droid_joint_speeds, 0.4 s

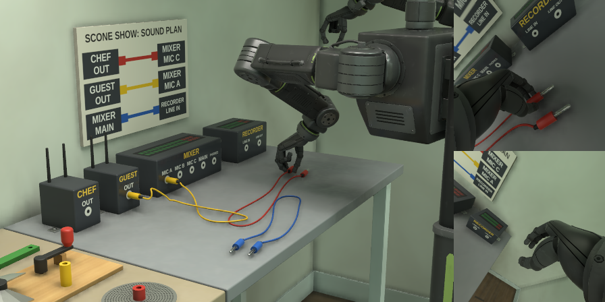R joints 139 77 -113 115 87 -66 31, 498 -318 359, 17 3 -98, 97 17 17, 25, tips 13 21 104, 20 58 105, 6 59 105, -8 33 55, -18 33 50. L joints 92 -2 -121 100 54 -81 135, 451 -59 20, 2 -3 -100, -94 -35 0, 10, tips 12 -27 104, 20 -49 105, 5 -50 105, -8 -34 52, -17 -33 47. Torso joints 755. Base. Camera -657 1398 533, 66 -71 -25, -73 -68 -1

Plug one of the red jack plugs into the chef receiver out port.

[0.00, -0.01, 0.00, -0.01, 0.01, -0.01, 0.00, 0.68, 0.000, 0.000, 0.000, 0.000, 0.000, 0.000, 0.000, 0.000, 0.000, 0.000, 0.000, 0.000, 0.000, 0.000, 0.000, 0.63, 0.61, -0.31, 0.71, 0.19, 0.42, 0.01, 1.00, 0.000, 0.000, 0.000, 0.000, 0.000, 0.000, 0.000, 0.000, 0.000, 0.000, 0.000, -0.006, -0.001, 0.000, -0.005, -0.003, 0.000, 0.000, 0.000]
